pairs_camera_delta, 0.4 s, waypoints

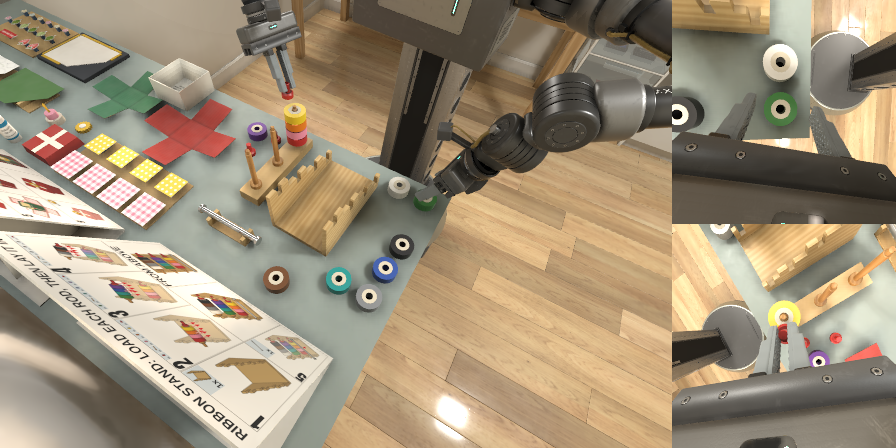R -105 -295 706, 26 78 57, -77 52 -37, 11. L 205 -83 715, -37 21 91, 68 -60 42, 66. Camera 1437, 3 -53 -84

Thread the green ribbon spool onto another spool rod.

R: position x=+2 y=+2 z=-1 grip=-11 | L: position x=-1 y=+0 z=+0 rotation rx=-0.1 ry=+0.0 rz=-0.1
